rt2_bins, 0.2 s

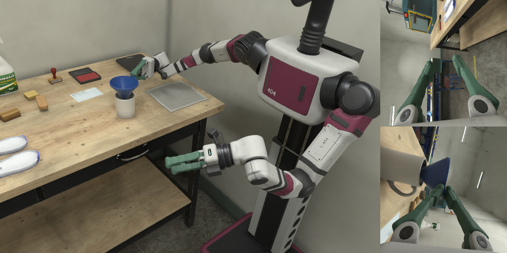R 314 -585 153, 92 39 3, -3 0 100, 1. L 548 -12 198, 73 -61 -32, -53 -19 -83, 40. Camera 970 494 792, -56 -60 -57, -77 64 7

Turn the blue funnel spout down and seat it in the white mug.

0 129 128 117 129 131 129 255 128 128 128 128 128 128 153
